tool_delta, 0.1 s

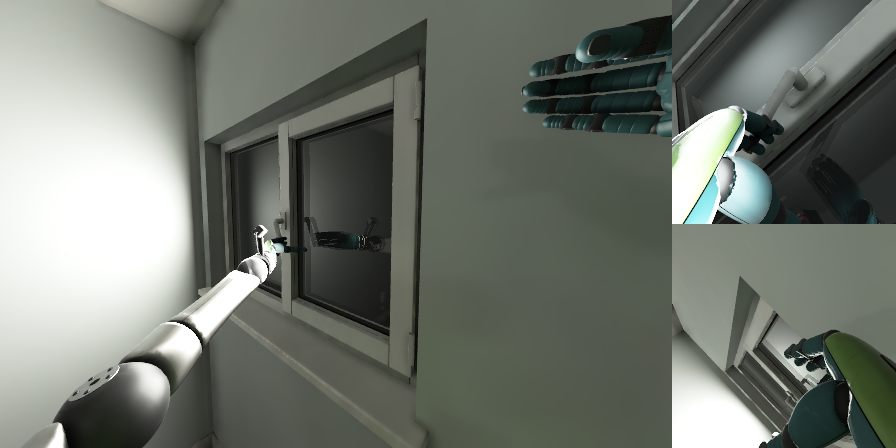R 185 -113 190, -90 -11 43, 44 -31 84, 96, tips 15 -12 123, 21 106 124, 4 106 125, -13 107 122, -28 104 102. L -148 133 764, 70 -1 72, 71 16 -69, 96, tips 15 12 123, 21 -106 124, 4 -104 126, -12 -96 124, -28 -104 102. Camera 1518, 0 8 100, 100 0 0

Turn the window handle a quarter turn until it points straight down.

R500500500500500500500 L490491495502498499500t500500500m497485496r487471488l500500500
